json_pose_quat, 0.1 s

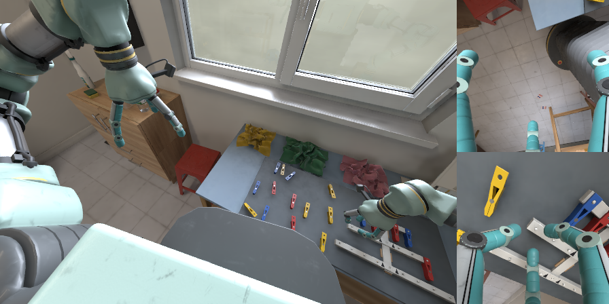R 394 -400 62, 0 -1 -100, -10 -100 1, 35, tips 0 -26 147, 22 12 147, -22 13 147. L 339 299 419, 0 0 -100, 0 -100 0, 142, tips 0 82 147, 71 -41 147, -71 -41 147. Base. Camera 99 21 679, 62 18 -76, 28 -96 0
{"right": {"position": [0.394, -0.400, 0.062], "rotation": [0.006, 0.999, -0.048, 0.001], "gripper": 0.035, "thumb": [0.000, -0.026, 0.147], "index": [0.022, 0.012, 0.147], "middle": [-0.022, 0.013, 0.147]}, "left": {"position": [0.339, 0.299, 0.419], "rotation": [0.000, 1.000, 0.000, 0.000], "gripper": 0.142, "thumb": [0.000, 0.082, 0.147], "index": [0.071, -0.041, 0.147], "middle": [-0.071, -0.041, 0.147]}, "base": [0.000, 0.000, 0.000]}

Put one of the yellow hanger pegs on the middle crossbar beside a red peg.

{"right": {"position": [0.407, -0.344, 0.049], "rotation": [-0.015, 0.999, -0.035, 0.000], "gripper": 0.036, "index": [0.022, 0.013, 0.147]}, "left": {"position": [0.340, 0.299, 0.419], "rotation": [0.000, 1.000, 0.000, -0.001]}}
